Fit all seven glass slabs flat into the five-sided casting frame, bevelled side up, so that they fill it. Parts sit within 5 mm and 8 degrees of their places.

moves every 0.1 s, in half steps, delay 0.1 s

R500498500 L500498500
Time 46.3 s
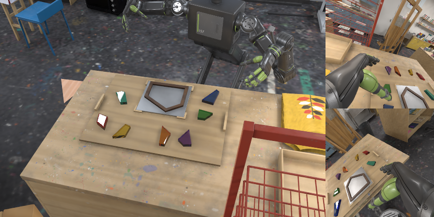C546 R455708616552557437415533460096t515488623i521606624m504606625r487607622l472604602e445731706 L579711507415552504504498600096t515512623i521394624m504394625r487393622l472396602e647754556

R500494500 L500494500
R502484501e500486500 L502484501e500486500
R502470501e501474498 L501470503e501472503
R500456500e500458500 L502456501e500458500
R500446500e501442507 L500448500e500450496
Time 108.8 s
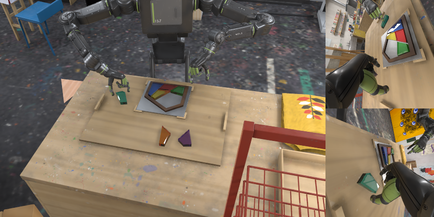C546 R433764542513590458595500530046t515505624i515588625m506544574r490540566l478539559e366700613 L534744537510590458597501523042t515492625i515414625m506456574r490460566l479461559e620705596

hold
R501510503498500499500t500505500i500495500
R501522503
R501528503t500505500i500495500e504506493
R501526503t500504500i500495500e504504491
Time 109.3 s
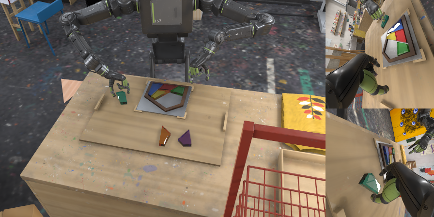C546 R433767542514589457595500530040t515509624i515584625m506544574r490540566l478539559e367701612 L534744537510590458597501523042t515492625i515414625m506456574r490460566l479461559e620705596

R500518500t500504500i500495500
R501510503t500504500i500495500
R501504503t500503500i500495500
Rt500503500i500495500
Rt500504500i500495500
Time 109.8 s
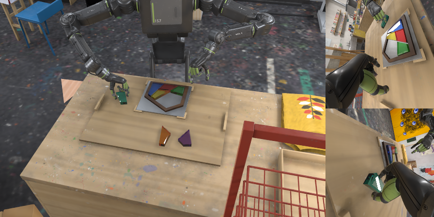C546 R433771542514589457595500530031t514514624i515577625m506544574r490540566l478539559e367702611 L534744537510590458597501523042t515492625i515414625m506456574r490460566l479461559e620705596

Rt500504500i500495500
Rt501504500i500495500
Rt500504500i500501500
Rt500501500i500498500
Rt501507499i501492499m500500499r500500499
Rt501513498i502484497m500500497r500500497l501500497
Rt501517497i502482496
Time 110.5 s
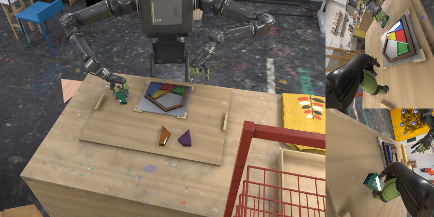C546 R433771542514589457595500530024t515519624i515572626m506544573r490540565l478539559e367702611 L534744537510590458597501523042t515492625i515414625m506456574r490460566l479461559e620705596

R501494503m500500497r500500497
R501488503t501518496i502482495m500500497r500500497l501501497
R502468501500498500500m500500497
R509450500500496500500m500500497r500500497
R539446492500490500500m500500497r500501497l500500498
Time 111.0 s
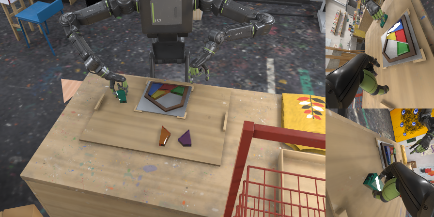C546 R433767542514589457595500531023t515519624i515571625m506544569r490540561l479540554e367701612 L534744537510590458597501523042t515492625i515414625m506456574r490460566l479461559e620705596

R574452485500484500500
R599468479500482500500m500500497r500501497l500500498e535512424
R606482478500482500500e546516415
R606492478500480500500e552516416
R608494479498480499500m500501498r499501499l500501499
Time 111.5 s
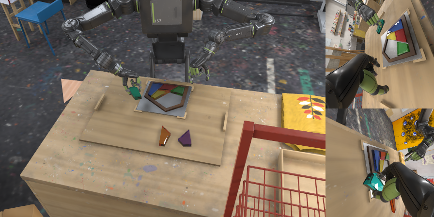C546 R455759536520590460590500545023t515519624i515571625m506544564r490541557l479540552e373703597 L534744537510590458597501523042t515492625i515414625m506456574r490460566l479461559e620705596

R605498480498480499500
R605498480500482500500
R594500481500484500500
R579504485500486500500e566508447
R555508491498490499500
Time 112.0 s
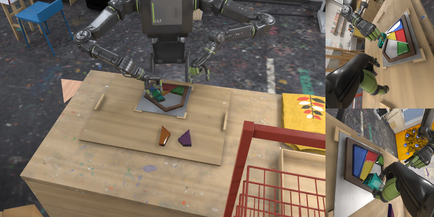C546 R482759530526590464581500559024t515519624i515571625m506545563r490542556l478541551e391708577 L534744537510590458597501523042t515492625i515414625m506456574r490460566l479461559e620705596

R533508496498494499500
R513504500
hold
hold
hold
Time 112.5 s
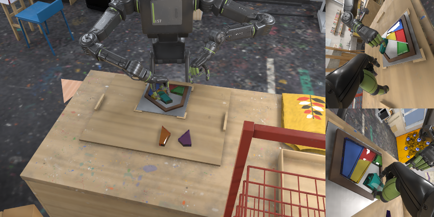C546 R489761529528590465578500562024t515519624i515571625m506545563r490542556l478541551e399709572 L534744537509590458597501523042t515492625i515414625m506456574r490460566l479461559e620705596

hold
R496498500
hold
R496496503
hold
hold
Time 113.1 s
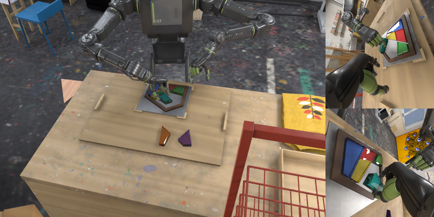C546 R489761529528589465578500562024t515519624i515571625m506545563r490542556l478541551e399709572 L534744537509590458597501523042t515492625i515414625m506456574r490460566l479461559e620705596

R501500503497498501500
R503504504496496503500
R503508504
R499512502
R498516504
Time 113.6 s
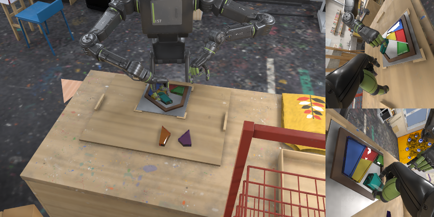C546 R489763529527589464577502564024t515519624i515571625m506545563r490542556l478541551e399709571 L534744537509590458597501523042t515492625i515414625m506456574r490460566l479461559e620705596

R498518504
R499514502
R499510502
R499506502
R497504501
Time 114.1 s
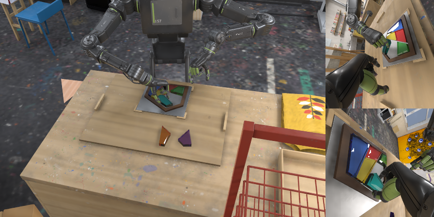C546 R489767529528589464577502564024t515519624i515571625m506545563r490542556l478541551e400712572 L534744537509590458597501523042t515492625i515414625m506456574r490460566l479461559e620705596

R498500499
R498498499
hold
hold
R499500502t500514497i502487497r500501499l500501500 Lt500507500i500494500
Rt500505499i501495499r500501500 Lt500508500i500492500
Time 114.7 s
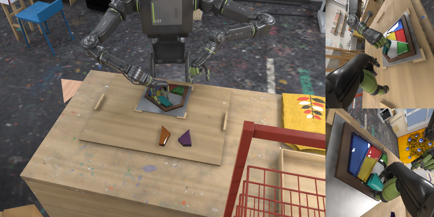C546 R489768528527589464577502563024t515519624i515571625m506545563r490542556l478541551e400712572 L534744537509590458597501523042t515492625i515414625m506456574r490460566l479461559e620705596

Rt500499500i500501500r500499500l500499500
Rt500497500i499503500r500499500l500499500
R496496503t501495500i500504500
R496490503t501491500i500510500m500499505r500500503l501499504
R499474502t500495500i500508500m500498507r500499504l501499503
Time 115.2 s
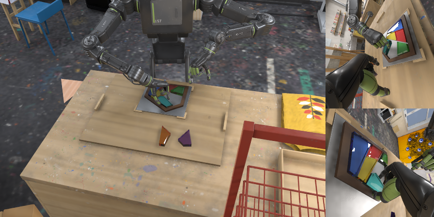C546 R489768528527589464577502563028t515516624i515575625m506545563r490541556l478541551e400712572 L534744537509590458597501523054t515500625i515406625m506456574r490460566l479461559e620705596

R499456502500504500500i500505500m500499509r500499508l501499506e494474495
R491432505500516500500m500500506e478456500
R479416506500528500500t500501500m500501504l500500504
R457418510501534498500r500500502
R435432515503536499500r500500502
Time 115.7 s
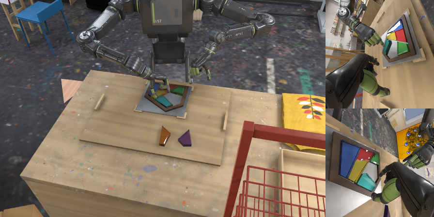C546 R487755529523589461584502555036t515511624i515582625m506543573r490540564l478539558e395704573 L534744537509590458597501523054t515500625i515406625m506456574r490460566l479461559e620705596

R416454517503538499500m500500501l501500501
R404474518500538500500
R402488519500536500500
R400494518500536500500e441480580
R402498519503538499500e445478585
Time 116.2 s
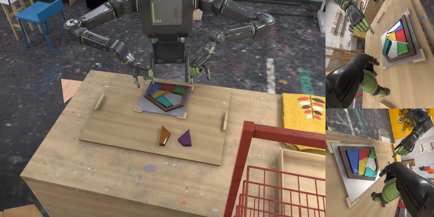C546 R465744533509589456597501523036t515512624i515582625m506544574r490540566l479539559e377697590 L534744537509590458597501523054t515500625i515406625m506456574r490460566l479461559e620705596

R402498519503538499500
R402498519500538500500
R403500517500536500500
R412498515500532500500
R424498514500530500500
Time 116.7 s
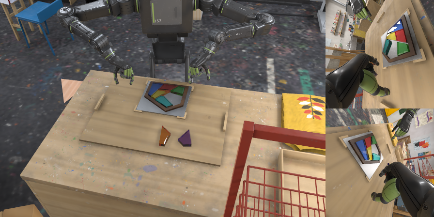C546 R438744538495590456599500488036t515512624i515582625m506544574r490540566l479539559e365692613 L534744537509590458597501523054t515500625i515406625m506456574r490460566l479461559e620705596

R444498510502522501500
R463498507502512501500
R483498503
hold
hold
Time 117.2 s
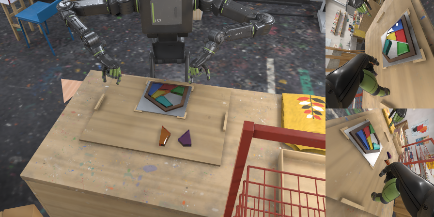C546 R424744540488590458596500472036t515512624i515582625m506544574r490540566l479539559e363690625 L534744537510590458597501523054t515500625i515406625m506456574r490460566l479461559e620705596

hold
hold
R503498504
L503498504
R504498502
hold
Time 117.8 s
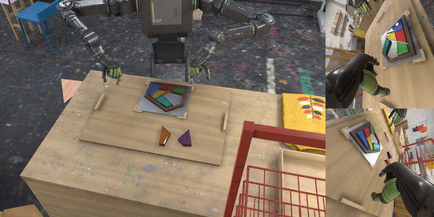C546 R424744540488590458596500472036t515512624i515582625m506544574r490540566l479539559e363690625 L534744537510590458597501523054t515500625i515406625m506456574r490460566l479461559e620705596

hold
R501498503
L500498500
L498500495
L498502486502500501500e492494485
L496506476
L493508463504498502500
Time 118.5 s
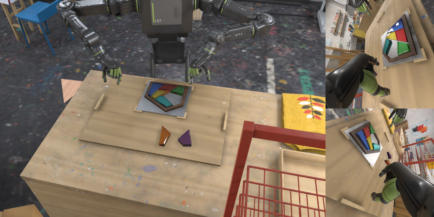C546 R424744540488590459596500472036t515512624i515582625m506544574r490540566l479539559e363690624 L534745535509590458597501523054t515500625i515406625m506456574r490460566l479461559e619704595

L490512453505498503500
L488514443505498503500
L486516438505498503500e469508458
L482518431505498503500e465504454
L479518425504498502500e458500449
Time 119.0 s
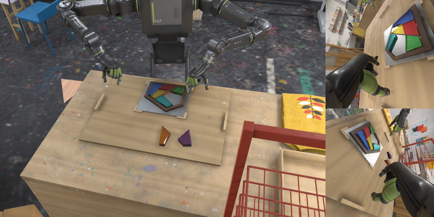C546 R424744540488590459596500472036t515512624i515582625m506544574r490540566l479539559e363690624 L530749522508592463597501525054t515500625i515406625m506456574r490460566l479461559e613707586

L476518422504498502500e452502448
L476516422503498504500e448500448
L474516421503498504500e441498447
L474514421502496501500e438496450
L474510425500496500500e438494454
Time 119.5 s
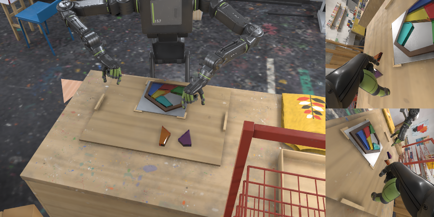C546 R424744540488590459596500472036t515512624i515582625m506544574r490540566l479539559e363690625 L523754500507594467596502527054t515500625i515406625m506456574r490460566l479461559e599707572

L475506428498496499500e437488456
L478502431496496498500e437486460
L480496437496496498500e437486465
L483494443495496497500e441486471
L484492450495496497500e443486475
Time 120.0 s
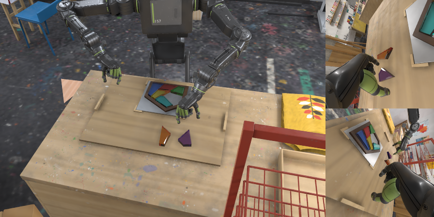C546 R424744540488590459596500472036t515512624i515582625m506544574r490540566l479539559e363690625 L516756481509594467595501530054t515500625i515406625m506456574r490460566l479461559e582704561

L488488456495496497500e450486480
L491490464495496497500e456490485
L493486472494496499500e466490488
L496488480496498500500e473492491
L500492487496498498500
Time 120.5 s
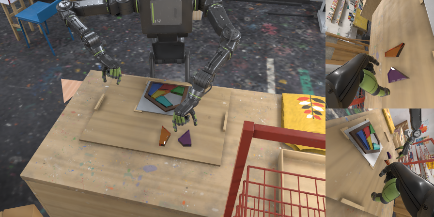C546 R424744540488590458596500472036t515512624i515582625m506544574r490540566l479539559e363690625 L512754469513592464594500534054t515500625i515406625m506456574r490460566l479461559e570700556

hold
hold
hold
L501498503
L501500503
L501512503
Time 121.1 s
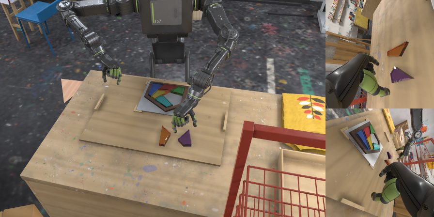C546 R424744540488590459596500472036t515512624i515582625m506544574r490540566l479539559e363690625 L512753467514592462594500534054t515500625i515406625m506456574r490460566l479461559e568699555

L503526504
L503538504
L502542501
L501534503
L501522503
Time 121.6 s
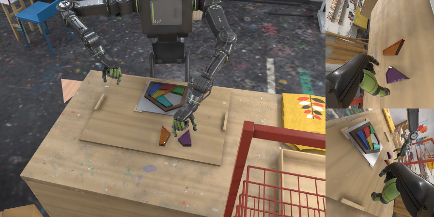C546 R424744540488590459596500472036t515512624i515582625m506544574r490540566l479539559e363690625 L512761467514592462594500534054t515500625i515406625m506456574r490460566l479461559e566704556

L504510502
hold
hold
L500510504t500498500i500504500
L500522504t500496500i500506500
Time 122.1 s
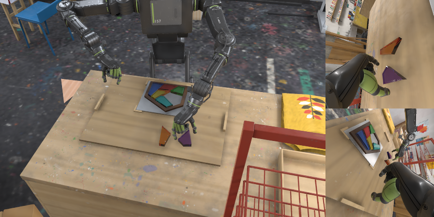C546 R424744540488590459596500472036t515512624i515582625m506544574r490540566l479539559e363690625 L512764467514592462594500534054t515500625i515406625m506456574r490460566l479461559e565706556

L500528504
L503524504499500502500t500496500i500506500
L503518504t500496500i500506500
L504510502i500506500
Lt500497500i500506500
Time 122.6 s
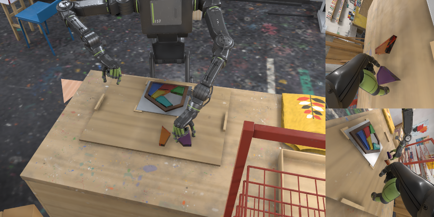C546 R424744540488590459596500472036t515512624i515582625m506544574r490540566l479539559e363690625 L512771467513592462594501534044t515495625i515415625m506456574r490460566l479461559e563710557

Lt500497500i500505500
Lt500497500i500505500
Lt500497500i500501500
Lt500497500
L503498504t500496500i500499500
Lt500496500
Lt500496500
Lt501500500i500501500
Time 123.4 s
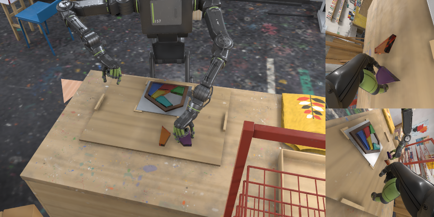C546 R424744540488590459596500472036t515512624i515582625m506544574r490540566l479539559e363690625 L512771467513592462594501534035t515488625i515420625m506456574r490460566l479461559e562710557

Lt501494499i501508499m500500499r500500499
L501494503t501487498i502515498m500500497r500500497l500500497
L501486503t501483498i502518498
L501468503500498500500m500500497r500500497
L501450507500492500500t500482497i501518497m500500497r500500497l501499498e521466494
L498448523500482500500m500500497l501499498e540458500
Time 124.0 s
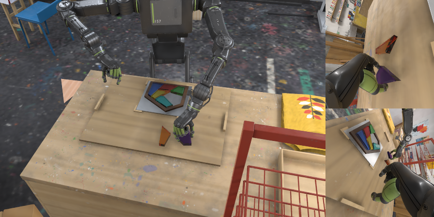C546 R424744540488590459596500472036t515512624i515582625m506544574r490540566l479539559e363690625 L512769467513592463594501535031t515486624i515423625m506456571r490460563l479461556e563709556

L493458541500472500500m500500497r500500497l501499498e544466501
L490472553500466500500t501482497m500500497r500500497l500500498e539476506
L489480559500462500500e529484505
L487486563500460500500m500500497r500499497l500500498e518492504
L487490563500460500500e506496501
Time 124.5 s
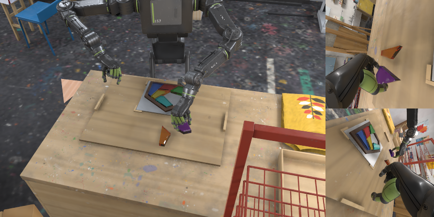C546 R424744540488590458596500472036t515512624i515582625m506544574r490540566l479539559e363690625 L510760477523592467582500557031t515486624i514423625m506456566r490460559l479460553e574700557

L487494563500460500500
L487496563500462500500t500482497m500499498r499499499l500499499
L487494563499462502500
L489496564499462502500
L489498564502462501500r500498499
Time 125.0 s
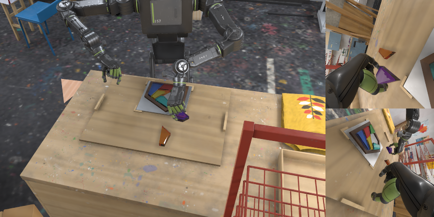C546 R424744540488590459596500472036t515512624i515582625m506544574r490540566l479539559e363690625 L507759493532591476560500580031t515486624i514423625m506456563r490459557l479459552e575701558

L487498563503462499500
L487498563501462498500
L487498563500462500500e462500491
L488498565500462500500e456496490
L489498564503462499500e457504492
